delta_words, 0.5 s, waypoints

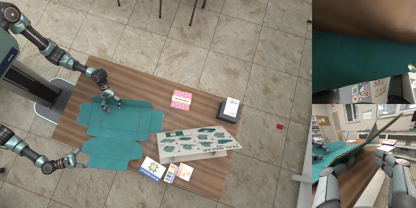R -389 1234 3, 96 2 29, 29 -2 -96, 47, tips 0 -32 145, 12 33 146, -12 33 146. L -281 1297 297, 25 68 -69, 97 -14 22, 49, tips 0 34 146, 12 -32 146, -12 -33 146. Base. Camera 1327, 0 97 24, 100 1 0

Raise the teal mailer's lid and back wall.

R right 28 up 23 away 86 tipnear 2 ccw 7 tipleft 2 open 4t500496501i500500500m500500500 L down 15 away 1 tipaway 1 open 5t500500500i500490503m500500500 B500500500
